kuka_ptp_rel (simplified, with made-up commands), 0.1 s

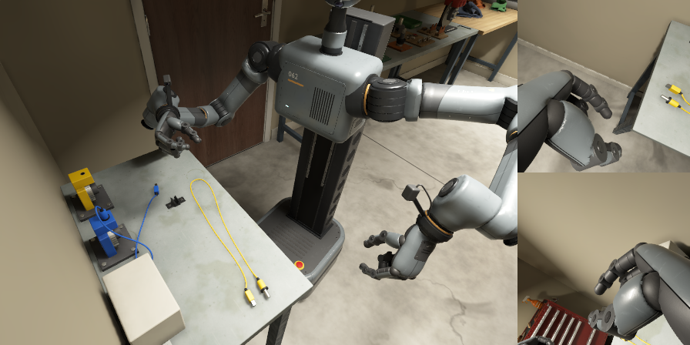R joints 15 28 3 106 -85 60 -138, 528 -85 293, -15 99 -3, 98 15 -10, 10, tips 17 28 124, 25 65 125, 6 44 75, -13 40 67. L joints 95 126 -108 110 -61 56 -141, 440 387 196, -8 -64 -77, -76 -46 46, 19, tips 17 -22 124, 26 -71 125, 6 -44 75, -13 -40 67. Torso joints 597. Base. Camera 881 416 769, -57 -45 -69, -65 75 5

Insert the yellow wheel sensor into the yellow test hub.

R: PTP_REL {A1 0.59, A2 -0.07, A3 -0.69, A4 -0.25, A5 -0.19, A6 -0.01, A7 0.63}
R: GRIP(10.4)
L: PTP_REL {A1 0.00, A2 -0.01, A3 -0.03, A4 -0.04, A5 0.03, A6 -0.01, A7 -0.05}
L: GRIP(19.6)
